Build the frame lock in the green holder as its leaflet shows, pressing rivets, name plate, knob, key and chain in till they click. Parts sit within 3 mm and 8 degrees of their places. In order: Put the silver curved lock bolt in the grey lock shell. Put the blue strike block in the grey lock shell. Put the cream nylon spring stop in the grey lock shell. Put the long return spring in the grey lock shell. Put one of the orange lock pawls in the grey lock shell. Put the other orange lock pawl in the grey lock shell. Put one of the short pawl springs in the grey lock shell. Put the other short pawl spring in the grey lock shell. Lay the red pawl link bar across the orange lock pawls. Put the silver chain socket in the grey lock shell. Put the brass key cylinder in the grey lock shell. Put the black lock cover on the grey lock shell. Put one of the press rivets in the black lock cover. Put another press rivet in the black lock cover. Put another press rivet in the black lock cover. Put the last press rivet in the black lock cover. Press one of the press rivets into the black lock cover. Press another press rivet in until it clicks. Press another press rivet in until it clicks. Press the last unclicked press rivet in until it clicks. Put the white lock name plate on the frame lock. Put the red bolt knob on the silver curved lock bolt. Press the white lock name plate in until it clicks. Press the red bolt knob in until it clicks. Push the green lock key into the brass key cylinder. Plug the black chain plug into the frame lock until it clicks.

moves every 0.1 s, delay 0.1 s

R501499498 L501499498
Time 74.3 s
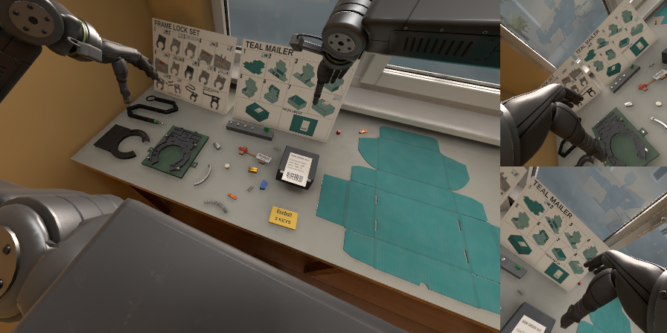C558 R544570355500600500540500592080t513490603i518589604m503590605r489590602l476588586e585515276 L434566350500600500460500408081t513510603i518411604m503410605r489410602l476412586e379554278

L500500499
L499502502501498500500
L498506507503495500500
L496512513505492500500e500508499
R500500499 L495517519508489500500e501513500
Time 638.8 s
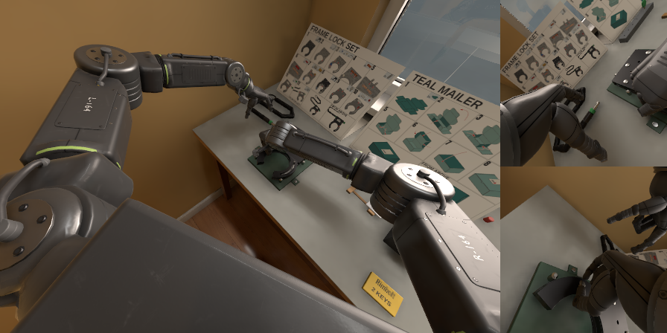C558 R517641358508600503469500595006t514526590i515553591m505536561r492534554l482533549e574579283 L511621388500600500410500456081t513511603i520411604m506410605r491467555l482467550e436553332

Rt500500501i500500501m500500503r500500502l500500502
Rt500501500i500498500m500500501l500500501
Ri500500501
R500500499
hold
Rt500499500
R501501498
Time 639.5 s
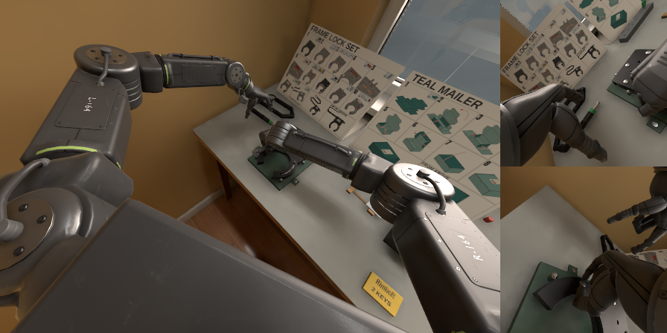C558 R517641358508600503469500595005t514527590i515553592m505536562r492534555l482533550e574579283 L511621388500600500410500456081t513511603i520411604m506410605r491467555l482467550e436553332

hold
hold
hold
hold
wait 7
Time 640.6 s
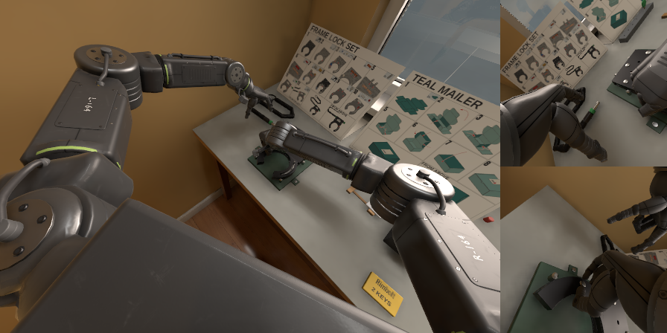C558 R517641358508600503469500595006t514526590i515553591m505536562r492534555l482533550e574580283 L511621388500600500410500456081t513511603i520411604m506410605r491467555l482467550e436553332

hold
Rt500501500
Rt500505500i500495500
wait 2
Rt501498500i501495500
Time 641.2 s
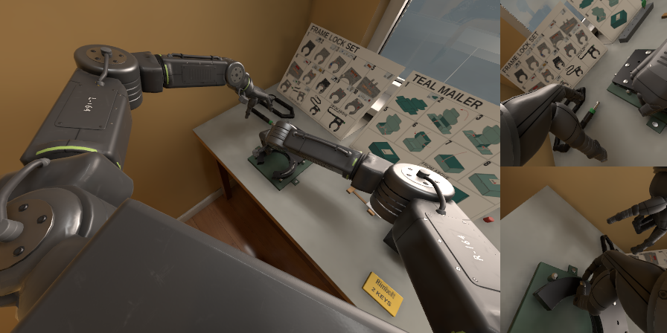C558 R517641358508600503469500595003t514528591i515551592m505536562r492534555l482533550e574580283 L511621388500600500410500456081t513511603i520411604m506410605r491467555l482467550e436553332

Ri501495500
Rt500500499i500499500
Rt500505498i500498499m500500498r500500498l500500498
Ri500499499m500500497
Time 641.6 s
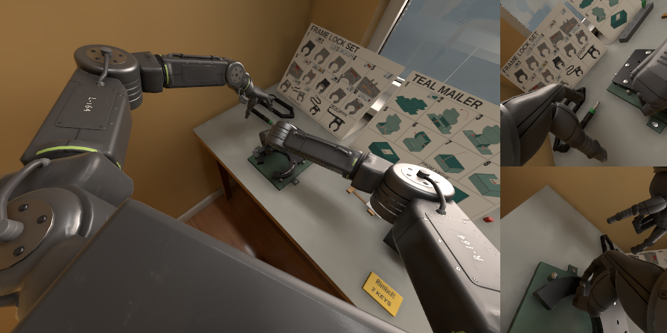C558 R517641358508600503469500595003t515527590i516548591m505536562r492534555l482533550e574580283 L511621388500600500410500456081t513511603i520411604m506410605r491467555l482467550e436553332

Rt500506498i500498499r500500497l501500498
Rm500500497l501501498
Rm500500497r500500498
Rt501504499r500500498l500500498
Rm500500497r500500498l500500498
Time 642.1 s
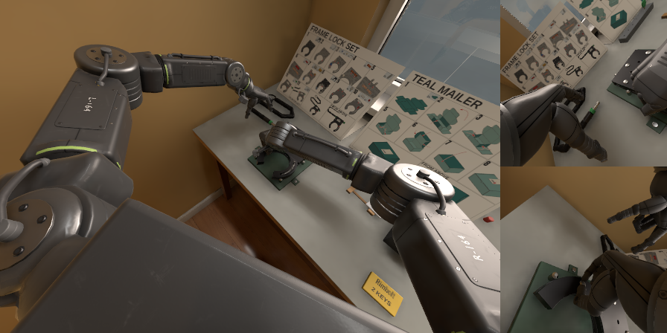C558 R517641358508600503469500595001t514529590i515548591m506537558r492534552l483534547e574580283 L511621388500600500410500456081t513511603i520411604m506410605r491467555l482467550e436553332

hold
hold
Rm500501499r500501499l500501499
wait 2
Rr499501499
R500500499
R500499499
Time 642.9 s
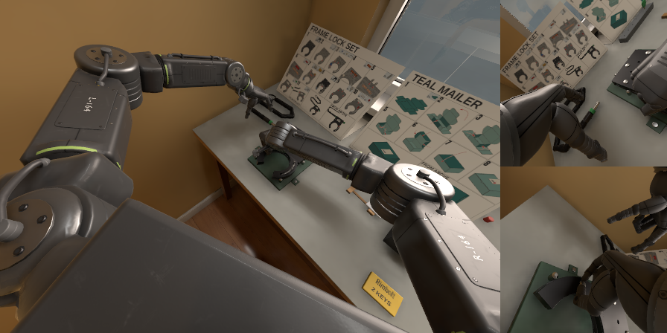C558 R517641358508600503469500595002t514529590i515548591m506537554r492535549l482534544e574580283 L511621388500600500410500456081t513511603i520411604m506410605r491467555l482467550e436553332

R500498499
hold
R500497499
R500497500i500496499
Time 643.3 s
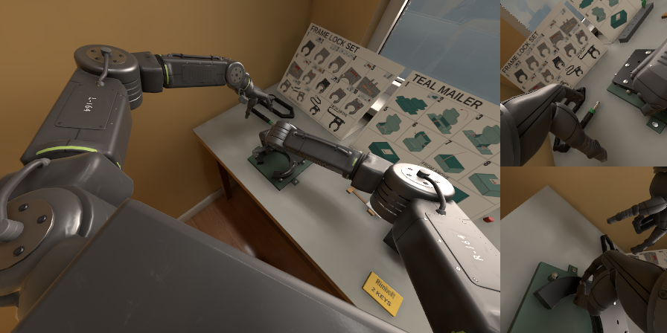C558 R517641358508600503469500595001t515529590i515549591m506537554r491535549l482535544e574579283 L511621388500600500410500456081t513511603i520411604m506410605r491467555l482467550e436553332

R500497500
hold
Rt500504498i501495497
hold
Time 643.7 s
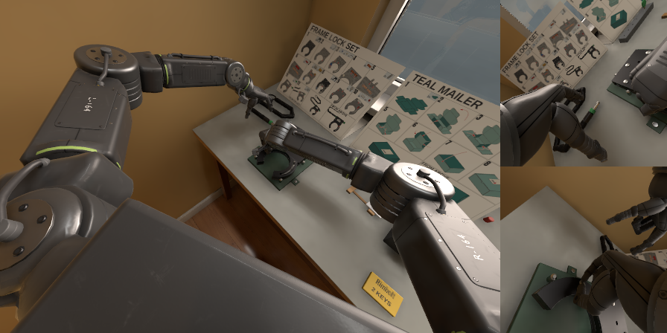C558 R517640358508600503469500595001t515529590i515548592m506537554r491535549l482535544e574579284 L511621388500600500410500456081t513511603i520411604m506410605r491467555l482467550e436553332

hold
hold
hold
hold
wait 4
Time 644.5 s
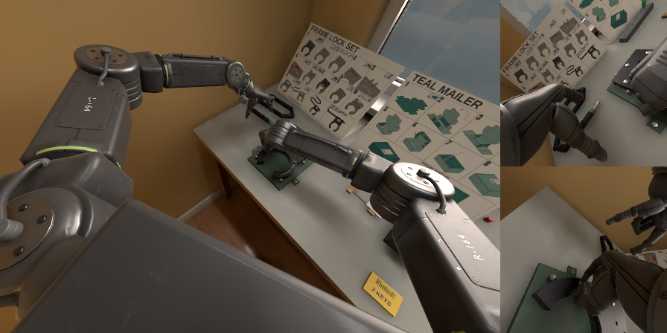C558 R517640358508600503469500595001t515529590i515548592m506537554r491535549l482535544e574579284 L511621388500600500410500456081t513511603i520411604m506410605r491467555l482467550e436553332

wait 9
Rt500503500i501494497
hold
Ri501495497
R501498498t500503499i501496498
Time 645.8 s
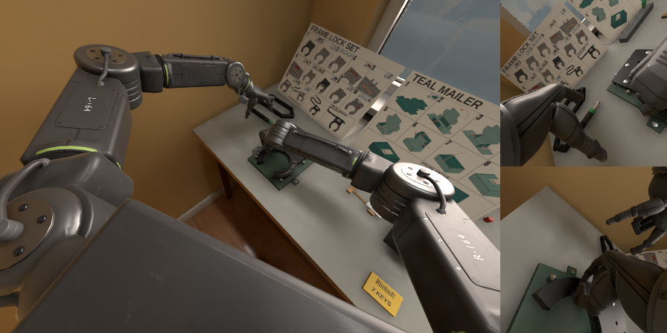C558 R517640358508600503469500595001t514528591i515548592m506537554r491535549l482535544e574579284 L511621388500600500410500456081t513511603i520411604m506410605r491467555l482467550e436553332

Ri501497498m500500501r500500501l500500501
R501497498t500502499m500499502l500499501
R501498497i500498499m500499503r500500502l500499502
R501498497
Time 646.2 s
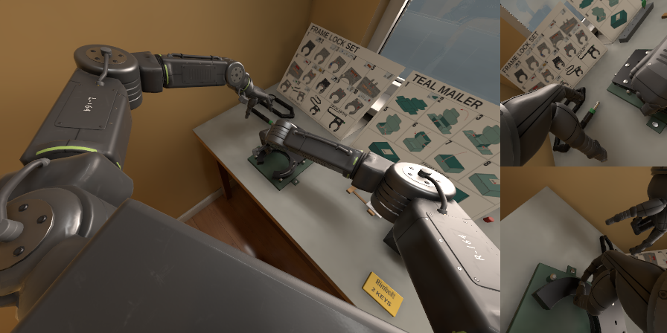C558 R517640358508600503469500595001t514528591i516548592m506537556r491535550l482534545e574579284 L511621388500600500410500456081t513511603i520411604m506410605r491467555l482467550e436553332

R501499496m500500502r500500502
R501499496l501500501
R501499496m500500502r500499501
hold
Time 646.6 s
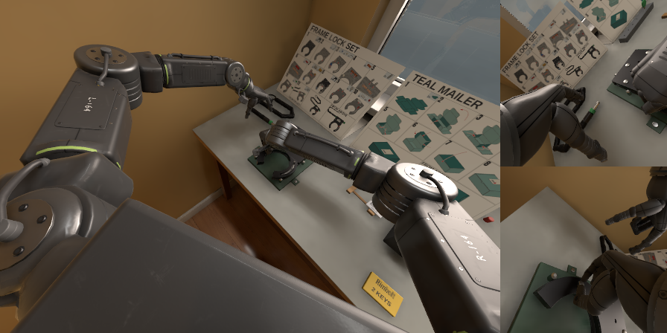C558 R517639357508600503469500595001t514529591i515548592m506537558r491535552l482534547e575579283 L511621388500600500410500456081t513511603i520411604m506410605r491467555l482467550e436553332

Ri500498499r500500501l500500501
Rr500500501
hold
R501499498
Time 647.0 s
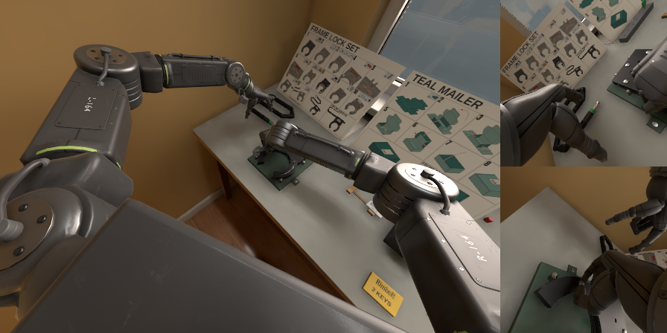C558 R517639357508600503469500595001t514529591i515548592m506536559r491534553l482534548e576579283 L511621387500600500410500456081t513511603i520411604m506410605r491467555l482467550e436553332

hold
hold
hold
hold
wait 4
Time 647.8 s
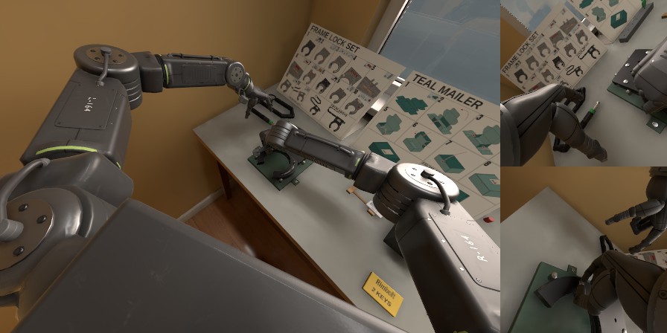C558 R517639357508600503469500595001t515529591i515548592m506536559r491534553l482534548e576579283 L511621387500600500410500456081t513511603i520411604m506410605r491467555l482467550e436553332

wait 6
R500499499
hold
R500500500
R500501500
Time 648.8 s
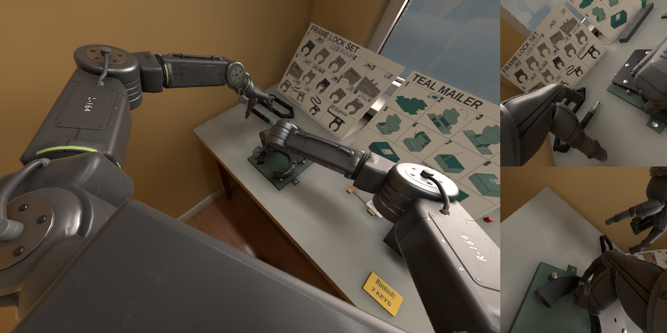C558 R517639357508600503469500595001t514529591i515548592m506536559r491534553l482534548e575579283 L511621388500600500410500456081t513511603i520411604m506410605r491467555l482467550e436553332

R500502499
hold
R500503498
hold
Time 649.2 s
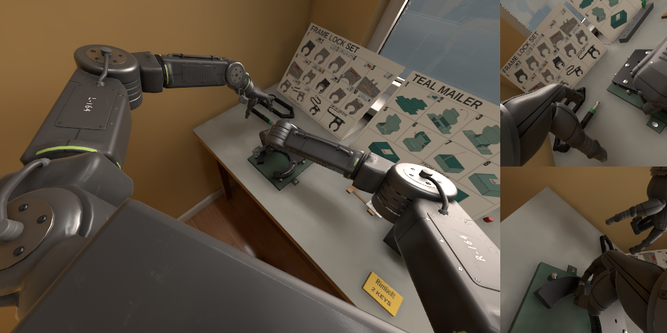C558 R517640358508600503469500595001t514529591i515548591m506536559r491534553l482534548e575579283 L511621388500600500410500456081t513511603i520411604m506410605r491467555l482467550e436553332

hold
hold
hold
hold
